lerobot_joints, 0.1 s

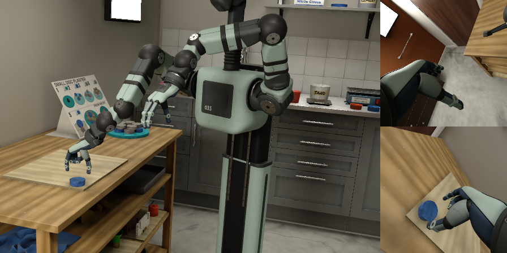R joints 119 -13 7 82 39 -20 56, 587 -217 61, -1 -1 -100, 50 -87 0, 44, tips 13 0 104, 13 78 105, 6 36 62, -9 34 55. L joints 146 17 54 107 56 -9 -3, 516 86 278, 0 0 -100, -100 0 0, 81, tips 13 10 103, 18 -89 104, 3 -89 105, -11 -90 102. Torso joints 723. Base. Camera 1334 951 549, -73 -65 -23, -68 73 6
{"right_j1.pos": 118.8, "right_j2.pos": -13.2, "right_j3.pos": 7.2, "right_j4.pos": 82.2, "right_j5.pos": 38.9, "right_j6.pos": -20.2, "right_j7.pos": 55.9, "right_grip.pos": 55, "right_thumb_x.pos": 12.5, "right_thumb_y.pos": 0.4, "right_thumb_z.pos": 104.4, "right_index_x.pos": 12.6, "right_index_y.pos": 78.1, "right_index_z.pos": 105.4, "right_middle_x.pos": 5.5, "right_middle_y.pos": 36.3, "right_middle_z.pos": 62.2, "right_ring_x.pos": -8.6, "right_ring_y.pos": 33.9, "right_ring_z.pos": 55.4, "left_j1.pos": 145.8, "left_j2.pos": 17.4, "left_j3.pos": 54.1, "left_j4.pos": 107.1, "left_j5.pos": 56.5, "left_j6.pos": -8.8, "left_j7.pos": -3.4, "left_grip.pos": 100, "left_thumb_x.pos": 12.6, "left_thumb_y.pos": 10.3, "left_thumb_z.pos": 103.3, "left_index_x.pos": 17.8, "left_index_y.pos": -89.0, "left_index_z.pos": 104.3, "left_middle_x.pos": 3.4, "left_middle_y.pos": -89.5, "left_middle_z.pos": 105.3, "left_ring_x.pos": -10.6, "left_ring_y.pos": -90.1, "left_ring_z.pos": 102.1, "t1.pos": 722.8, "forward.pos": 0.0, "left.pos": 0.0, "turn_left.pos": 0.0}

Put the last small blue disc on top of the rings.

{"right_j1.pos": 117.4, "right_j2.pos": -13.4, "right_j3.pos": 7.0, "right_j4.pos": 81.1, "right_j5.pos": 39.0, "right_j6.pos": -20.1, "right_j7.pos": 56.1, "right_grip.pos": 55, "right_thumb_x.pos": 12.5, "right_thumb_y.pos": 0.8, "right_thumb_z.pos": 104.3, "right_index_x.pos": 12.7, "right_index_y.pos": 77.7, "right_index_z.pos": 105.4, "right_middle_x.pos": 5.5, "right_middle_y.pos": 36.4, "right_middle_z.pos": 62.3, "right_ring_x.pos": -8.7, "right_ring_y.pos": 34.2, "right_ring_z.pos": 55.2, "left_j1.pos": 145.8, "left_j2.pos": 17.4, "left_j3.pos": 54.1, "left_j4.pos": 107.1, "left_j5.pos": 56.4, "left_j6.pos": -8.8, "left_j7.pos": -3.5, "left_grip.pos": 100, "left_thumb_x.pos": 12.6, "left_thumb_y.pos": 10.3, "left_thumb_z.pos": 103.3, "left_index_x.pos": 17.8, "left_index_y.pos": -89.0, "left_index_z.pos": 104.3, "left_middle_x.pos": 3.4, "left_middle_y.pos": -89.5, "left_middle_z.pos": 105.3, "left_ring_x.pos": -10.6, "left_ring_y.pos": -90.1, "left_ring_z.pos": 102.1, "t1.pos": 722.7, "forward.pos": 0.0, "left.pos": 0.0, "turn_left.pos": 0.0}
